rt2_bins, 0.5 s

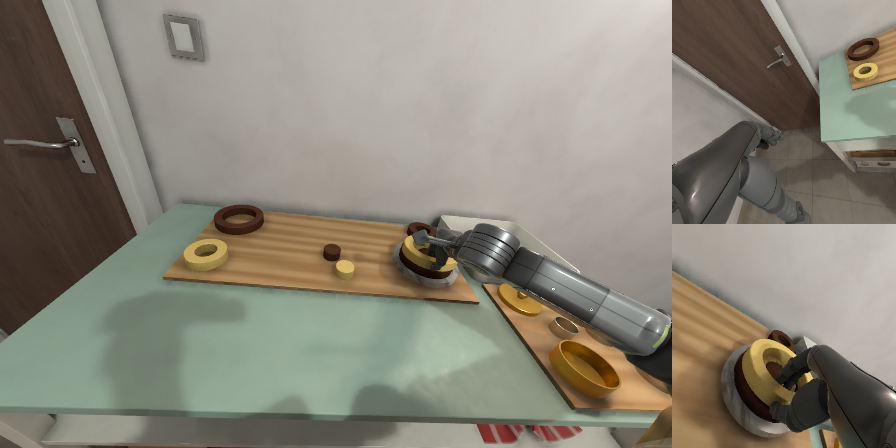R 422 -544 81, 21 -21 -95, 68 -67 30, 18, tips 15 28 124, 23 61 126, 6 61 126, -10 43 56, -22 42 51. L 373 351 377, 0 0 -100, -100 0 0, 96, tips 15 12 123, 21 -106 124, 4 -106 125, -13 -107 122, -28 -104 102. Base. Head -32 21. Camera 187 -50 442, 69 -50 -52, -52 -85 12

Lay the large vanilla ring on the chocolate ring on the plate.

0 128 128 134 128 128 128 165 128 120 128 128 137 128 128 137 128 128 128 130 127 128 130 128 128 128 128 128 128 0 128 128 128 128 128 128 128 128 128 128 128 128 128 128 128 128 128 128 128 128
